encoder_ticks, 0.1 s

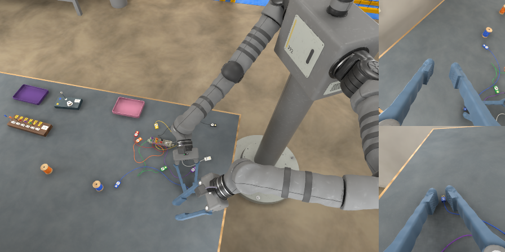R joints 46 -17 -30 39 85 -58 125, 637 271 19, 18 88 -44, 98 -20 0, 15. L joints 101 64 -111 100 -136 45 39, 701 380 192, 76 -7 -65, -9 -100 -1, 30. Camera 730 610 1016, -16 -52 -84, -95 31 -2
2575,1853,1705,2490,3012,1387,3465,15,3194,2774,786,3183,495,2559,2495,30

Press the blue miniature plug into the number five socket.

2576,1852,1706,2481,3011,1389,3458,8,3193,2774,786,3182,496,2559,2494,30
